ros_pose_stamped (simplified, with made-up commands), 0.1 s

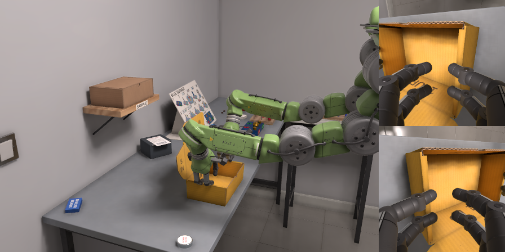R 583 -80 953, 2 54 -84, 0 84 54, 20, tips 18 -14 143, 18 22 146, -18 22 146, -18 -15 143. L 586 115 954, 1 -54 -84, 2 84 -54, 21, tips 19 16 144, 18 -22 147, -18 -22 147, -18 16 145. Base. Camera 193 1173 1525, 38 -87 -31, -92 -40 -2
right_pose: {position: {x: 0.5827, y: -0.0801, z: 0.9528}, orientation: {x: 0.004, y: 0.959, z: 0.283, w: 0.009}}
right_gripper: {position: 0.0203}
right_thumb: {thumb_x: 0.0184, thumb_y: -0.0140, thumb_z: 0.1432}
right_index: {index_x: 0.0184, index_y: 0.0224, index_z: 0.1464}
right_middle: {middle_x: -0.0184, middle_y: 0.0217, middle_z: 0.1463}
right_ring: {ring_x: -0.0184, ring_y: -0.0145, ring_z: 0.1433}
left_pose: {position: {x: 0.5858, y: 0.1154, z: 0.9545}, orientation: {x: 0.008, y: 0.960, z: -0.279, w: 0.005}}
left_gripper: {position: 0.0214}
left_thumb: {thumb_x: 0.0186, thumb_y: 0.0156, thumb_z: 0.1444}
left_index: {index_x: 0.0184, index_y: -0.0218, index_z: 0.1469}
left_middle: {middle_x: -0.0184, middle_y: -0.0223, middle_z: 0.1465}
left_ring: {ring_x: -0.0184, ring_y: 0.0160, ring_z: 0.1446}
base: {forward: 0.0000, left: 0.0000, turn_left: 0.000}

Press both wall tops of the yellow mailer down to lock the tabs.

right_pose: {position: {x: 0.5814, y: -0.0770, z: 0.9396}, orientation: {x: 0.005, y: 0.958, z: 0.287, w: 0.001}}
right_gripper: {position: 0.0363}
right_thumb: {thumb_x: 0.0184, thumb_y: -0.0310, thumb_z: 0.1487}
right_index: {index_x: 0.0184, index_y: 0.0227, index_z: 0.1464}
right_middle: {middle_x: -0.0184, middle_y: 0.0216, middle_z: 0.1464}
right_ring: {ring_x: -0.0184, ring_y: -0.0295, ring_z: 0.1488}
left_pose: {position: {x: 0.5843, y: 0.1123, z: 0.9428}, orientation: {x: 0.007, y: 0.959, z: -0.283, w: -0.002}}
left_gripper: {position: 0.0372}
left_thumb: {thumb_x: 0.0176, thumb_y: 0.0321, thumb_z: 0.1489}
left_index: {index_x: 0.0184, index_y: -0.0217, index_z: 0.1469}
left_ring: {ring_x: -0.0184, ring_y: 0.0310, ring_z: 0.1491}
base: {forward: 0.0001, left: 0.0000, turn_left: 0.000}
